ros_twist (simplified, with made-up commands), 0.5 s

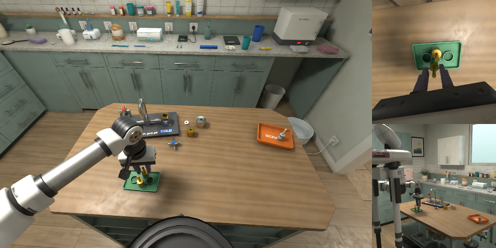R 563 126 906, 1 -1 -100, 1 100 -1, 27. Base. Head -4 46. Camera 250 -6 1462, 70 -5 -72, -8 -100 0

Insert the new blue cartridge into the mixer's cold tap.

twist: {linear: {x: 0.000, y: 0.000, z: 0.000}, angular: {x: 0.00, y: 0.00, z: 0.00}}
gripper: {position: 0.000}
cmd_vel: {linear: {x: 0.000, y: 0.000}, angular: {z: 0.000}}
head: {pan: 0.00, tilt: 0.00}
